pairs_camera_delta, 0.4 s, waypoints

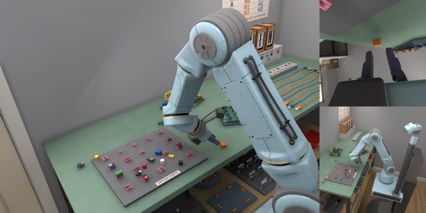R 196 122 878, 74 49 47, -25 -44 86, 26. Base. Camera 577, -8 -88 -47

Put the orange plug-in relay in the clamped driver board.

position x=+27 y=+18 z=+18 rotation rx=+0.1 ry=+0.2 rz=-0.4 | base forward=+0 left=+0 turn_left=+0.0
